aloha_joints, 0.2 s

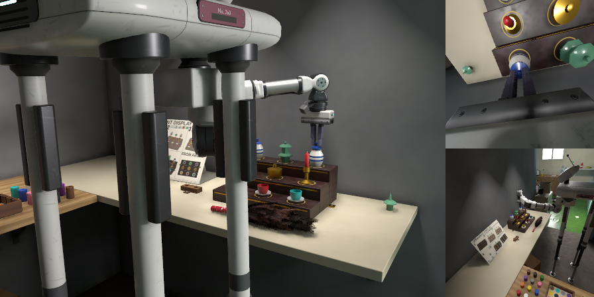R joints -37 103 85 87 77 95 129, 791 -74 226, 1 0 -100, 0 100 0, 12. Torso joints 643. Base. Camera -541 -583 485, 80 57 -20, 58 -82 -2
[-0.651, 1.799, 1.485, 1.526, 1.349, 1.661, 2.245, 0.11, 0.643, 0.000, 0.000, 0.000]

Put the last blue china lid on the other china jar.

[-0.652, 1.791, 1.493, 1.532, 1.358, 1.651, 2.242, 0.00, 0.643, 0.000, 0.000, 0.000]
